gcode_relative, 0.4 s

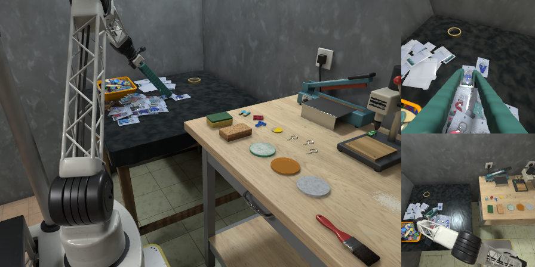R 665 902 782, 58 9 -81, 16 -99 1, 36. Camera 70 -760 1421, 39 79 -47, 89 -46 -2

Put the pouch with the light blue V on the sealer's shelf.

G91 G1 X1.5 Y9.5 Z-1.5 A0.5 B0.1 C-2.5 S36.2
